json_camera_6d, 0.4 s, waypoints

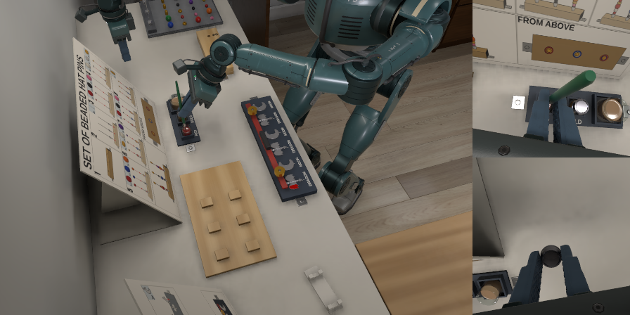R -319 -299 1183, 2 63 78, -37 -72 59, 24. L -136 -121 1058, -54 60 59, -17 -77 62, 7. Base. Camera 843, -3 -63 -78
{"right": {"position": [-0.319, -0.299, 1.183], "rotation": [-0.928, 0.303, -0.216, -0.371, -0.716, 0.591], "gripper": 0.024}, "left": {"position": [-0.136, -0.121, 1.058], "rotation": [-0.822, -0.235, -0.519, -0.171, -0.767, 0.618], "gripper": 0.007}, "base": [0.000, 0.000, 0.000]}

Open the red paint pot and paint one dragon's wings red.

{"right": {"position": [-0.319, -0.298, 1.183], "rotation": [-0.928, 0.303, -0.216, -0.371, -0.716, 0.591], "gripper": 0.017}, "left": {"position": [-0.136, -0.131, 1.046], "rotation": [-0.820, -0.228, -0.524, -0.182, -0.765, 0.618], "gripper": 0.000}, "base": [0.000, 0.000, 0.000]}
